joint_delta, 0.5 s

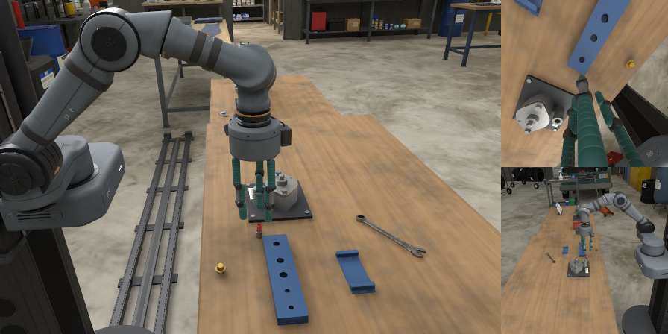R joints 86 -90 36 78 -22 77 -1, 496 -133 72, 1 0 -100, -29 -96 0, 46. Torso joints 722. Base. Camera 438 -808 525, 6 89 -46, 100 -8 -3

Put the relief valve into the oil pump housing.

R513490534512520443517480 B500500500
